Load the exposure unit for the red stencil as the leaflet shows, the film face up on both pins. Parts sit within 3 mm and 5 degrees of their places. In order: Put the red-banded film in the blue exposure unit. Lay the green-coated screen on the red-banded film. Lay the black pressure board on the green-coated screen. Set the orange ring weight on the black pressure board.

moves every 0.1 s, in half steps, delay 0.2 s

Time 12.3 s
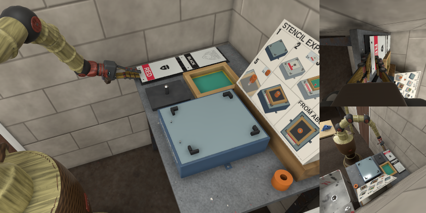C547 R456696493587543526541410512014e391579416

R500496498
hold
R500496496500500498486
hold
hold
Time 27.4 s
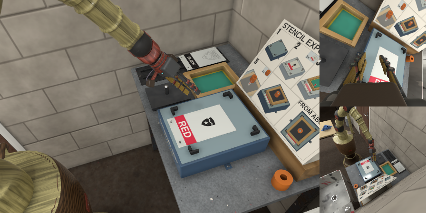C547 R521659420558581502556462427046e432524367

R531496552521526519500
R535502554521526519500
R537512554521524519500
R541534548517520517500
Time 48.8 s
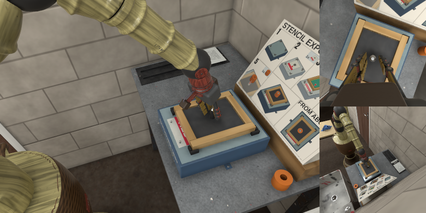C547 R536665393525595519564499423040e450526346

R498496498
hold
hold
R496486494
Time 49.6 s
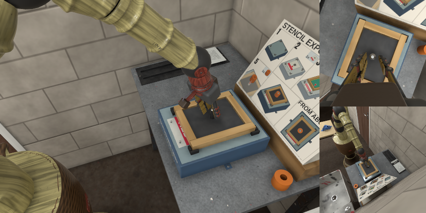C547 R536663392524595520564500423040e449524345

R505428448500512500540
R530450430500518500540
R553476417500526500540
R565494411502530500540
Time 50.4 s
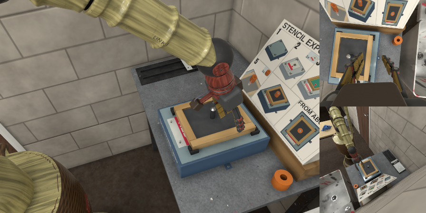C547 R548645365530595513540500408068e444517333

R566526421498526498500
R564540435498522498500
R557548449500516498500
R548556463500512496500
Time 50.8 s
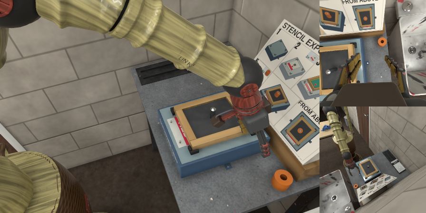C547 R563649348533594507521500402082e453522328

R543562474498508496500
R539570482498504498500
R537574488
R534572494
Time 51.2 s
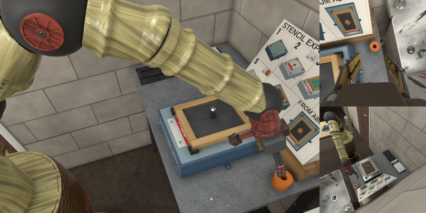C547 R573663341534594505514500401082e464532326

R530566496
R522550497
R514534499
R506516498
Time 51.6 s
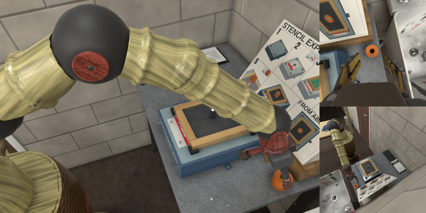C547 R581678339533594504513500401082e474545325

R500504500
hold
hold
hold
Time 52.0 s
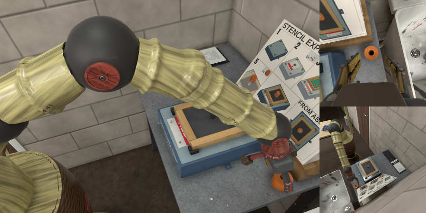C547 R583682339534594505513500401082e477550325

R498498500
hold
R498496502
hold
hold
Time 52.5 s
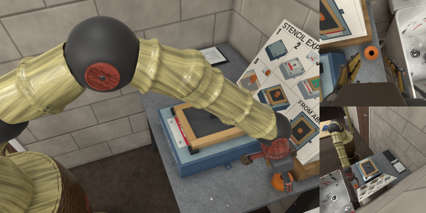C547 R583682339534594504513500401082e477550325

R498498502
R504508504
R510520507
R514530509
R514532507
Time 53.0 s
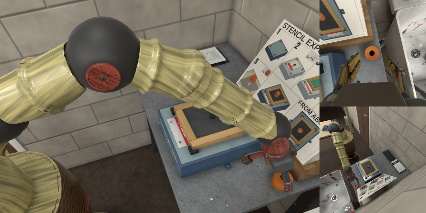C547 R583683339534594505513500401082e477551326

R512532505
R510530503
R508524500
R504516500
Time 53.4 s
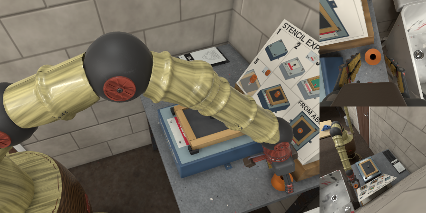C547 R587690341534594504513500401082e481558327

hold
R498500502
R498496500500500498460
R498496500500500500460
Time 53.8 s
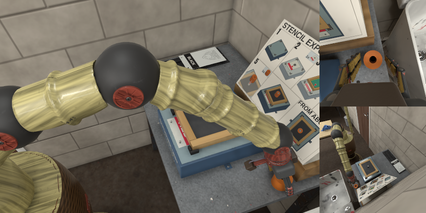C547 R588695341534594504513500401082e483562327

R498496500500500500460
hold
hold
R498496500500500500460
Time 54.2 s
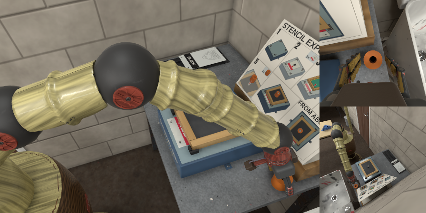C547 R588695341534594505513500401082e483562327

R496496500500500500460
R496496500500500500460
R498496500500500500460
R498496502500500500490
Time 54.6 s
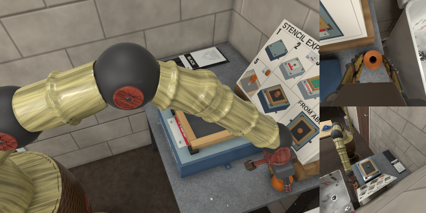C547 R588695341534594504513500401056e483562327

R498496502500500500490
R498496502500500500490
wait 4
R496476500
R494454500
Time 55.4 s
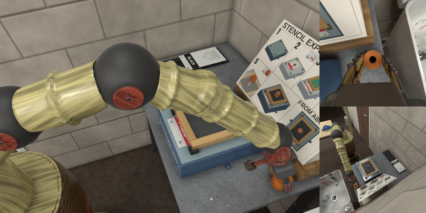C547 R588695341534594504513500401055e483562327

R494426502500498498500
R490406501500496498500
R486396503500492498500
R486390505500490500500
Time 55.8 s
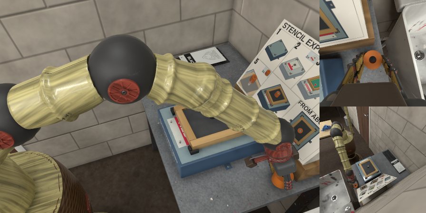C547 R587688341534594505514500401055e480557327

R483388509500488500500
R483388513500486500500
R471396522500484500500
R460404536500482500500
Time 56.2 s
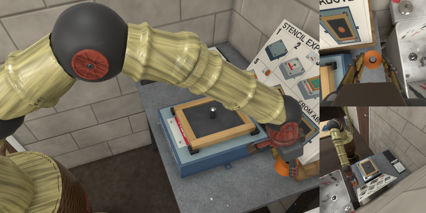C547 R585667342534594507521500402055e472543326

R445422553500480500500
R434444565500480500500
R428470572500480500500
R426486576500480500500
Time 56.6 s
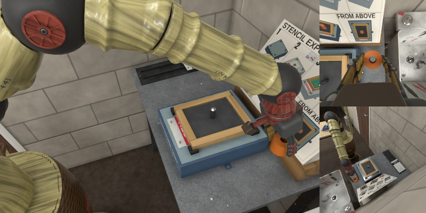C547 R577649349533594512533500406055e462531327

R426496576500480500500
R426496576502482500500
R424496576502482502500
R426496574500482502500
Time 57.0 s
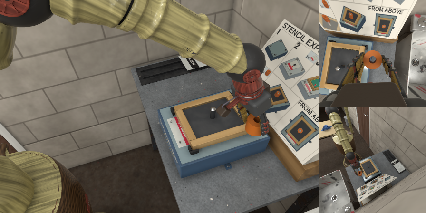C547 R563646363532594515545499411055e453523332

R430498570500482500500
R434500567502482500500
R447500555502486500500
R462502544502492500500
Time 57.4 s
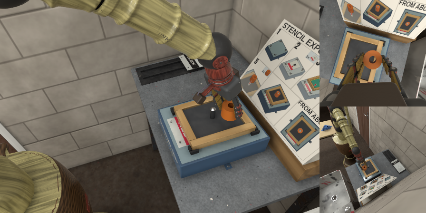C547 R548647380529594519556499417055e445519337

R476506531500496502500
R485506521
R493498510502498500500
R496494500
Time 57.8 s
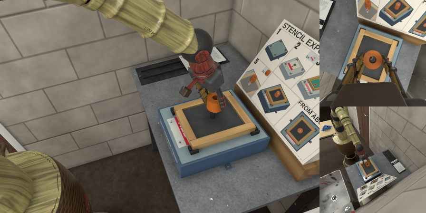C547 R537649392527594522563500423055e442519342

hold
hold
hold
hold
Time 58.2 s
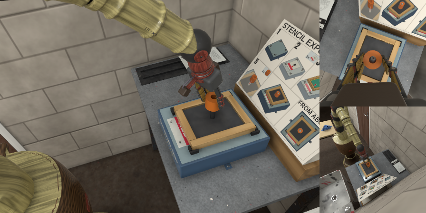C547 R537650394526594522564500423055e442519342

hold
hold
R498492494
hold
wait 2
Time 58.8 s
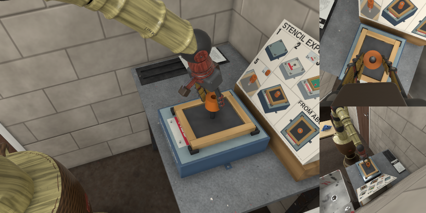C547 R537650394526594522564500423055e442519342

R502502498
R504514498
R502524498
R500524498
R498522496
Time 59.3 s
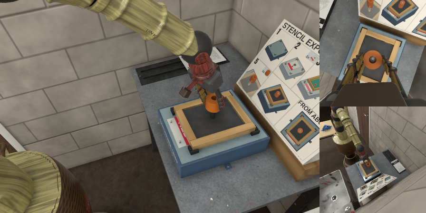C547 R537652394526594522564500423055e444521343

R496520496
R498522496
R498524498
R498520498
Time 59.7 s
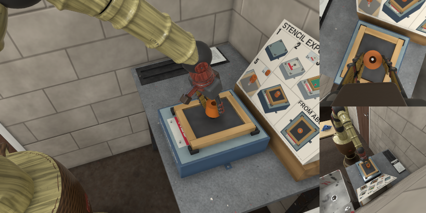C547 R537659394526594522564500423055e447523344

R498512498
R498504496
R498502496
R498498496
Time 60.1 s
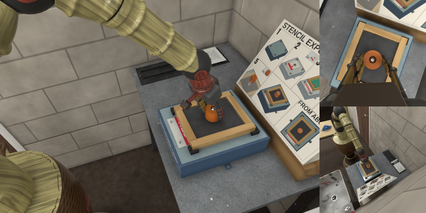C547 R537664394526594522564500423055e449526345

hold
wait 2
R498498498500500500522
hold
hold
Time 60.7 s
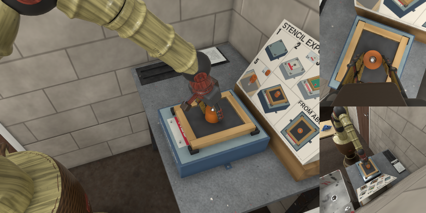C547 R537666394527594522564500423055e450527345

hold
hold
hold
hold
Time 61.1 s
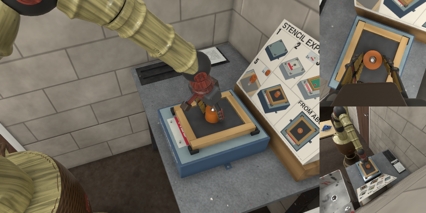C547 R537666394527594522564500423062e450527346

hold
R498494496
R494482494
R489466489
R485448485
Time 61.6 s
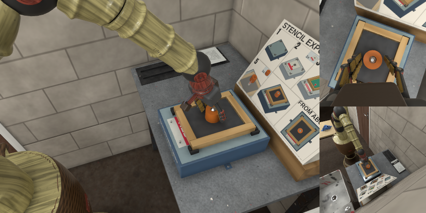C547 R537666394527594522564500423077e450527346

R481440483
R479438481
R477440479
R473440475
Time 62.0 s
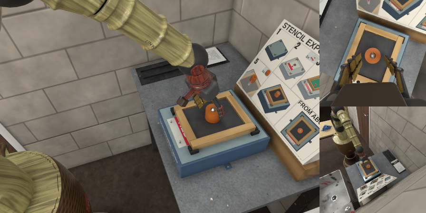C547 R535657391527594522564500423077e444521342

R467442472
R466452470
R465460472
R473472477
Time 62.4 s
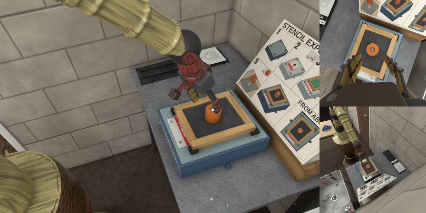C547 R529644387527594522564500423077e434513337

R483482485
R492492492
hold
hold
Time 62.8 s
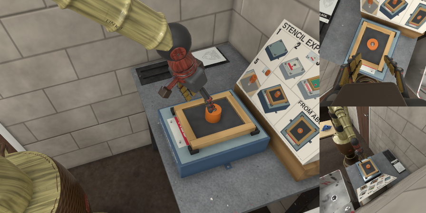C547 R524639382527594523564500423077e428509333

hold
hold
hold
hold
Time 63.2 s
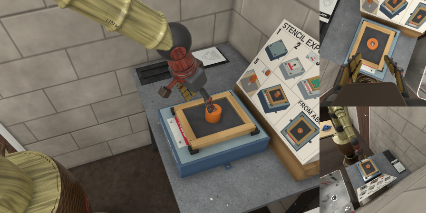C547 R523638382527594522564500423077e427509333

Re510500505
hold
hold
hold
hold
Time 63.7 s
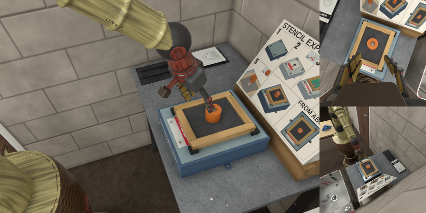C547 R523638382527594522564500423077e428508333

hold
hold
hold
hold
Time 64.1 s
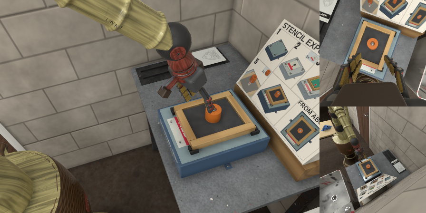C547 R523638382527594522564500423077e428508333

hold
hold
hold
hold
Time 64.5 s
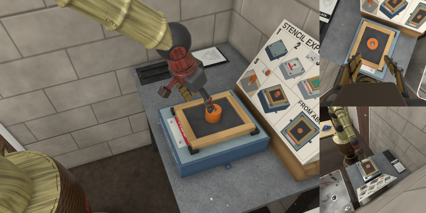C547 R523638382527594522564500423077e428508333

done
